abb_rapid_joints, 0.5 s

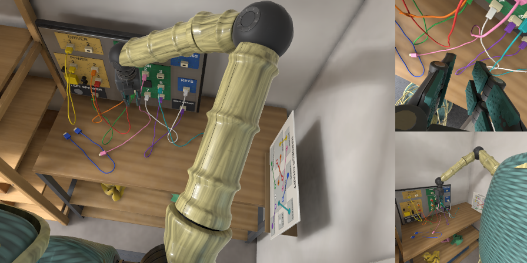R joints 128 30 34 108 -68 -50 60, 733 -184 1058, 8 -2 -100, -7 -100 2, 27. Torso joints 761. Camera 33 -214 1954, 49 -17 -85, -21 -98 8
MoveAbsJ [128.1,29.7,33.9,108.1,-68.3,-49.8,59.6], vmax, fine, tool0;
g_MoveTo 27.0;
Set_torso [760.9];

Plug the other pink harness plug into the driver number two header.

MoveAbsJ [121.3,29.7,40.1,110.3,-73.2,-50.8,24.2], vmax, fine, tool0;
Set_torso [760.0];
